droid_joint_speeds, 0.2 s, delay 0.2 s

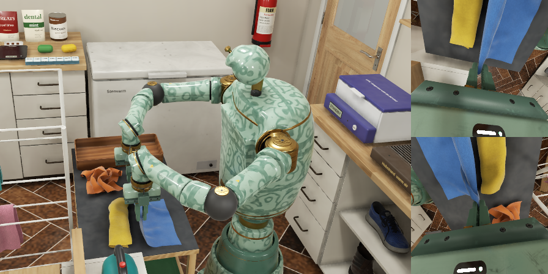R joints 93 15 -87 86 121 -111 16, 502 -31 126, 1 0 -100, 100 1 1, 3. L joints 93 41 -87 99 122 -110 4, 500 191 130, 0 0 -100, -100 0 0, 10. Torso joints 318. Base. Camera 712 1372 1132, -28 -82 -50, -96 28 8

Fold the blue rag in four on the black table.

[-0.04, 0.01, -0.02, 0.05, -0.09, 0.05, 0.03, 0.99, -0.06, 0.03, 0.00, 0.07, -0.12, 0.06, 0.01, 0.94, 0.000, 0.000, 0.000, 0.00]
